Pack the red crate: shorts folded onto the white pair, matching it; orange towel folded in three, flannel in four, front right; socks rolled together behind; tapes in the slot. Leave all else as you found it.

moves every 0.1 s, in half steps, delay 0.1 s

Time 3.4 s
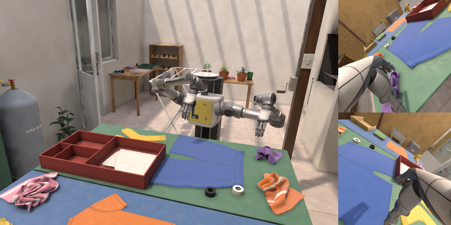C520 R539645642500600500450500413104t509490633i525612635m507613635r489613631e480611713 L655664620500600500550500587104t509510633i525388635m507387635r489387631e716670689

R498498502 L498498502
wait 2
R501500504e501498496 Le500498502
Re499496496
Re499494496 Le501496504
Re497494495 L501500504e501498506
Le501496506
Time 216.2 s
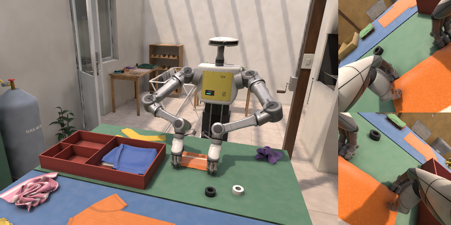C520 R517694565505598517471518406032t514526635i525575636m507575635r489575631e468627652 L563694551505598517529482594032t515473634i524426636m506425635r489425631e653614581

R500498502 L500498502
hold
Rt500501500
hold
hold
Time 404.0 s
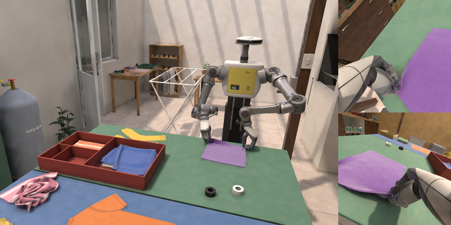C520 R575692638526596492470500405000t517540635i526554636m509554636r489551632e567680747 L634692618476595520427469560010t517462634i524434634m506436635r488436631e713617628

Rt505538482 Lt498511500i501492501m500491500r500490500
Rt505538482
Rt505538482 Li500497500
Rt505538482
Rt505538482
Rt505538482
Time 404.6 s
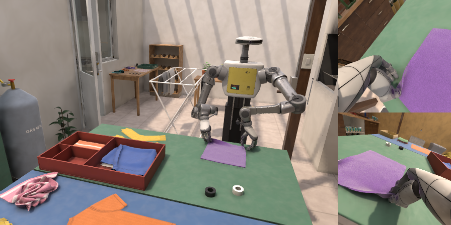C520 R575692638526596492470500405000t517540635i526554636m509554636r489551632e567680747 L634692618476595520427469560030t515472634i525427635m506427635r488426631e714616628

Rt505538482 L498496500
Rt505538482 L498496498
Rt505538482
Rt505538482
Rt505538482
Rt505538482
Rt505538482
Rt505538482 L502494502498504498500
R500498502502500502500t505538482 L506486499495508497500i500499500m500499500r500499500
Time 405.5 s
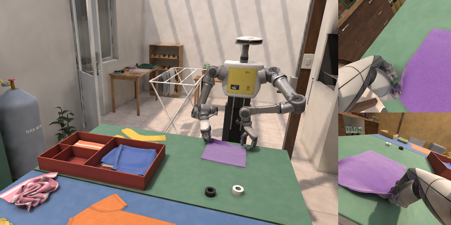C520 R575692638527596492470500405000t517540635i526554636m509554636r489551632e567680747 L634691618477595520427469561030t515472634i525427635m506427635r488426631e713616627

R502498502503500505500t505538482 L509476496495512495500
R502498500501500506500t505538482 L511468496494516493500t500501500
R502496500501500506500t505538482 L511462496492522493500
R502496502502500508500t505538482 L510462498490526492500
R502498502502500510500t505538482 L506470501490528492500e500468492
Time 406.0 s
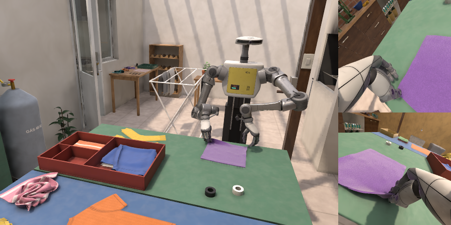C520 R575691638521597494470500405000t517540635i526554636m509554636r489551632e567679745 L637683617486598517438478575031t515473634i525426635m506426635r488425631e715610626

R502498502502500508500t505538482 L500476502491530494500e496472493
R502498502501500506500t505538482 L497482505492532493500e497478495
R502498502501500506500t505538482 L497486507491532496500e499482496
R502498502501500506500t505538482 L498486509491532496500e503486497
R502500502501500506500t505538482 L498488511491532498500e506488499
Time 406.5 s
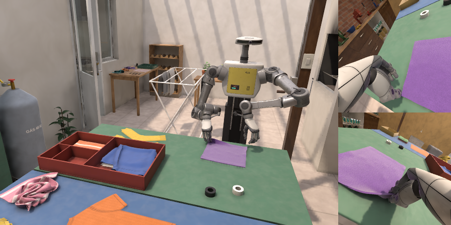C520 R575691638515599495470500405000t517540635i526554636m509554636r489551632e567680744 L637679617495599511461488591031t515473634i525426635m506426635r488425631e715603624

R500500502502500508500t505538482 L496490511493530497500
Rt505538482 L496492511493530497500
R502498502501500506500t505538482 L496494509491532498500
R502498502500500508500t505538482 L496494509492532500500
R502498502500498508500t505538482 L496498509492532500500
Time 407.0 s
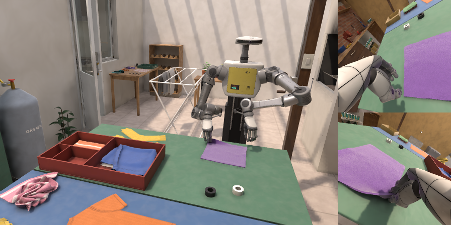C520 R575692638509600496470499405000t517540635i526554636m509554636r489551632e567679743 L636677619500600505490495599031t515473634i525426635m506426635r488425631e717601624

R502500502499500506500t505538482 L496500509492532500500
R502500502499500506500t505538482 L496504511492532502500e515494501
R502500502500500508500t505538482 L496508511492530502500e515496501
R502498502500500508500t505538482 L496510509494528501500e515498501
R502498502500500508500t505538482 L495512507495526503500
